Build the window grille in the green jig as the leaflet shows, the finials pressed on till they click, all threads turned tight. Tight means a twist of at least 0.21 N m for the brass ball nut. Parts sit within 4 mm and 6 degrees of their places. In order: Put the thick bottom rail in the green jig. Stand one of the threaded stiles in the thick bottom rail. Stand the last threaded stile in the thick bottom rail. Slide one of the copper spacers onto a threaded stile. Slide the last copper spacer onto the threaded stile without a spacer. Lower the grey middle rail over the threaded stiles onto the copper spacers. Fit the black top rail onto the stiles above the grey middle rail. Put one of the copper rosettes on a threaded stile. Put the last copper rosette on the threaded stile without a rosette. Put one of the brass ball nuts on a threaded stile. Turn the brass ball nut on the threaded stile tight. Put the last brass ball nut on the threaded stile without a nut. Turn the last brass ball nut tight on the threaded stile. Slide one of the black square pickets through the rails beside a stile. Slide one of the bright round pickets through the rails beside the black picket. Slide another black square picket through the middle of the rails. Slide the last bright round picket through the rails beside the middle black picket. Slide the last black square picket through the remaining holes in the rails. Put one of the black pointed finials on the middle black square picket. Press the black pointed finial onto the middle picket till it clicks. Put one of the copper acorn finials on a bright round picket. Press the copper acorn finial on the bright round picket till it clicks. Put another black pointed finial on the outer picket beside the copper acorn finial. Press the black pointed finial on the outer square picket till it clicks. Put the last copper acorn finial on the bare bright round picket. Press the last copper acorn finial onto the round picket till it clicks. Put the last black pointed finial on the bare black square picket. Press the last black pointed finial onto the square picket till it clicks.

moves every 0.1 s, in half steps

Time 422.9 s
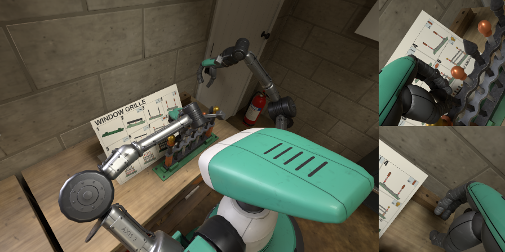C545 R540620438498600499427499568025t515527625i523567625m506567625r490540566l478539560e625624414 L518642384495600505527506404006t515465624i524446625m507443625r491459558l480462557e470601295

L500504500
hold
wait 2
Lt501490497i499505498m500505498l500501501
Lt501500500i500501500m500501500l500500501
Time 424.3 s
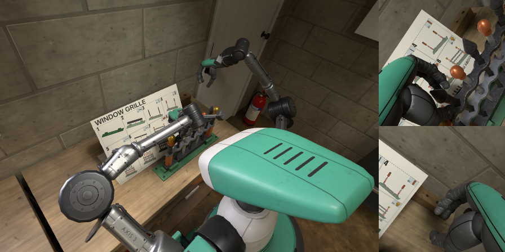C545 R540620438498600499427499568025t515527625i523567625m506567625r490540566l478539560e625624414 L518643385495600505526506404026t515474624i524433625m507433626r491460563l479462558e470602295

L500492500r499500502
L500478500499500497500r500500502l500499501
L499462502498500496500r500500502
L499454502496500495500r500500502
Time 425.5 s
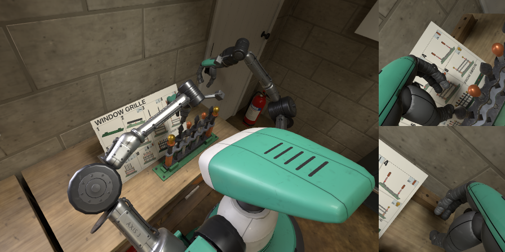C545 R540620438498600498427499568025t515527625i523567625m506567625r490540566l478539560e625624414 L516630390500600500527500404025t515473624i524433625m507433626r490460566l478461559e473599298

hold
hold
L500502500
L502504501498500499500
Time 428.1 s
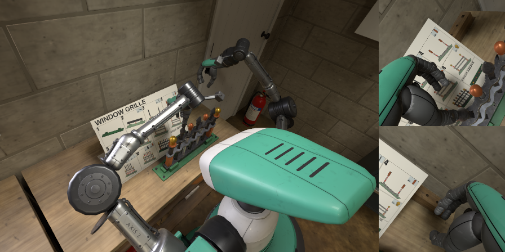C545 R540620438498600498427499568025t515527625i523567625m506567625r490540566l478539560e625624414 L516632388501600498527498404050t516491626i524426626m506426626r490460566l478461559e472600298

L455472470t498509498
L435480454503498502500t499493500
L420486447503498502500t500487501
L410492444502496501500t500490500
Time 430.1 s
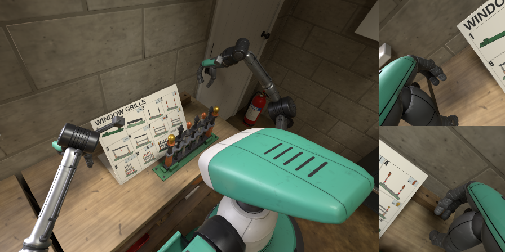C545 R540620438498600499427499568025t515527625i523567625m506567625r490540566l478539560e625624414 L444635338499600500572501431060t515491624i524416626m506415626r490460566l478461559e460618242

hold
hold
hold
hold
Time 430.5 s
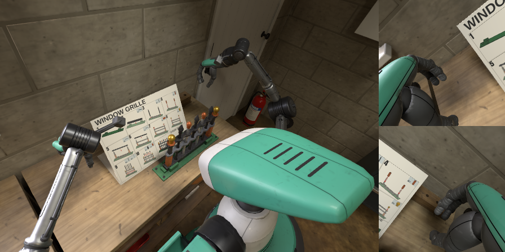C545 R540620438498600499427499568025t515527625i523567625m506567625r490540566l478539560e625624414 L444635338499600500572501431060t515491624i524416626m506415626r490460566l478461559e460618242

hold
hold
hold
hold
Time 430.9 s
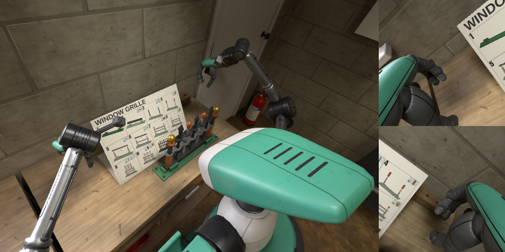C545 R540620438498600499427499568025t515527625i523567625m506567625r490540566l478539560e625624414 L444635338499600500572501431060t515491624i524416626m506415626r490460566l478461559e460618242

done
